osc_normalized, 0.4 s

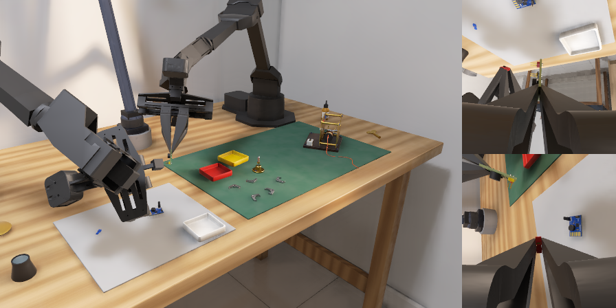R 389 -177 95, -61 55 -57, 63 -10 -77, 5. L 370 -97 134, 58 -51 -64, 61 79 -8, 0. Camera 971 -452 420, -70 59 -40, 64 77 1

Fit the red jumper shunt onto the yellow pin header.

[-0.059, 0.080, 0.061, -0.058, 0.339, -0.224, 0.98, -0.017, -0.027, 0.025, 0.028, -0.026, -0.078, 1.00]
